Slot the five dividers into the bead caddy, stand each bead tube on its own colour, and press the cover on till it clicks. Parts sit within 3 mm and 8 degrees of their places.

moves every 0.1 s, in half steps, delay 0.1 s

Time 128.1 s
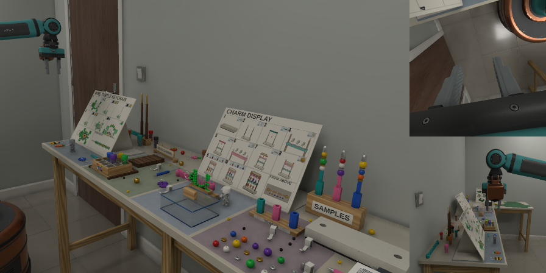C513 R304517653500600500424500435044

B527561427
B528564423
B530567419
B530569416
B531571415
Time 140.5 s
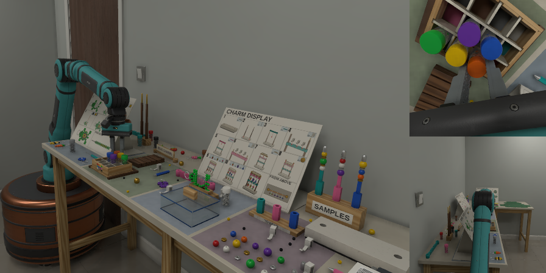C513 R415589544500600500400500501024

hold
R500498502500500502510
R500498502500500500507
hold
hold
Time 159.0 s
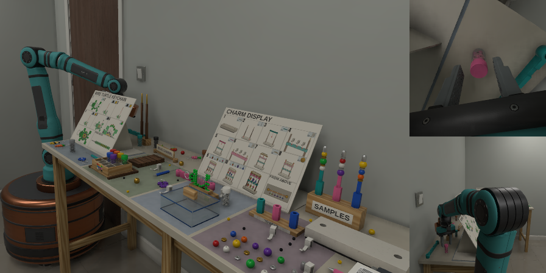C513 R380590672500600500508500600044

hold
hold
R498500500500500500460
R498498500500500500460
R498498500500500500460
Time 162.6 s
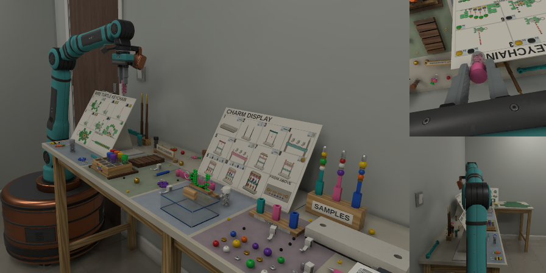C513 R408523592500600501423500564024

R522584359498460500500
R523590363498460500500
R523594365498460500500
R523596367498462500500
R523598367498462500500
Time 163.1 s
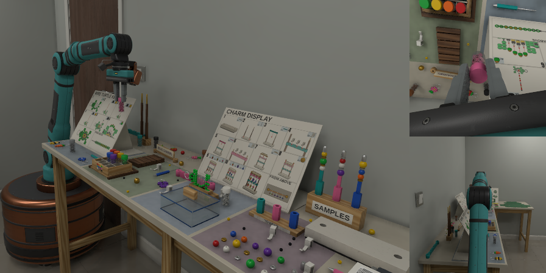C513 R413541564500600501408500539024

R525598370498462500500
R525598372498462500500
R525596374498462500500
R522590381500464500500
R521582393500468500500
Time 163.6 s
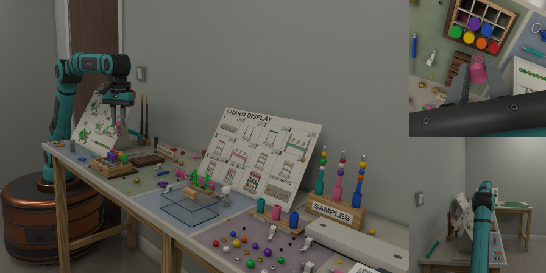C513 R418562537500600500401500513024

R515562419500476500500
R510542447498484500500
R504520474
R501506490498496500500
hold
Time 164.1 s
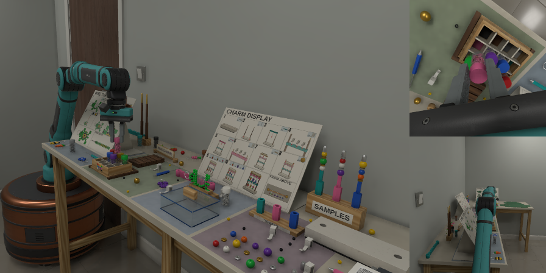C513 R420571525500600500400500501024

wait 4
R500496504
hold
hold
R500506504
R500518504
R500538504
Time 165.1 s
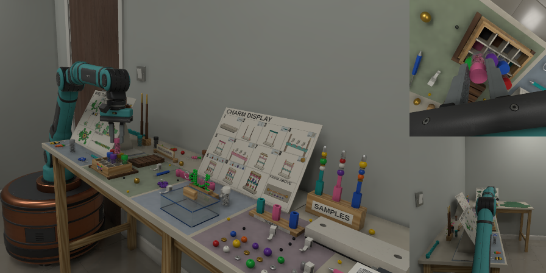C513 R420572525500600500400500501024

R500552502
R500556502
R500550502
R500544504
R498540504
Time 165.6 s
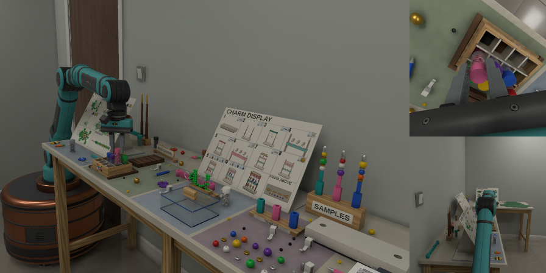C513 R420583525500600500400500501024

R500536502
R500530502
R500518502
hold
hold
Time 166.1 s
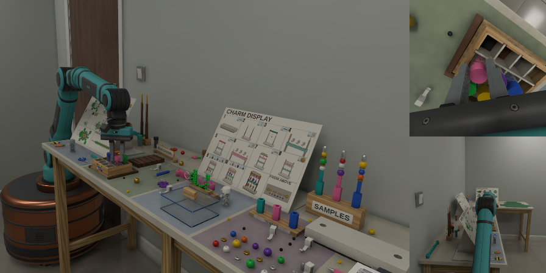C513 R420589525500600500400500501024

hold
R500498502500500500510
R500498502500500500507
hold
hold
hold
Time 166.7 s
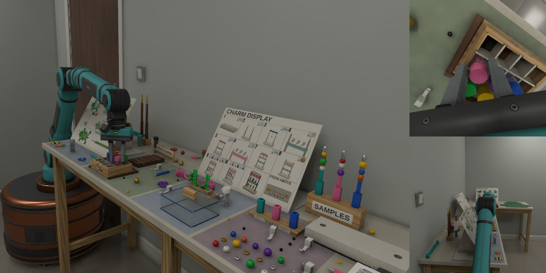C513 R420589525500600500400500501031

hold
R500482504
R500464504
R499434512
R498410522498502500500
R496390552498506500500
R495376580500508500500
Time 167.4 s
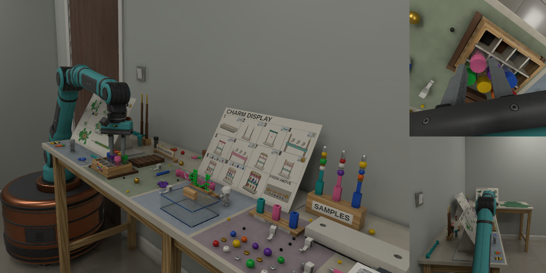C513 R420579527500600500400500502031

R495376608500510500500
R496380624500512500513
R495388632500514500500
R495392638500514500500
R492396640502514500500
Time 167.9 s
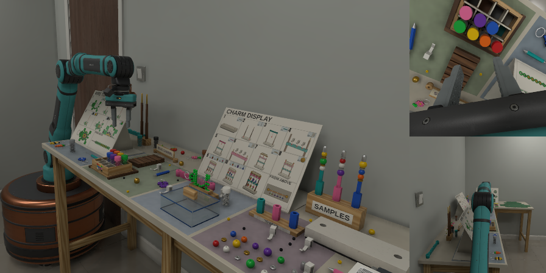C513 R419555549500600499400500510044

R492400642502514500500
R492402642502514500500
R492402644500514500500
R492402644500514500500
R492404642500514500500
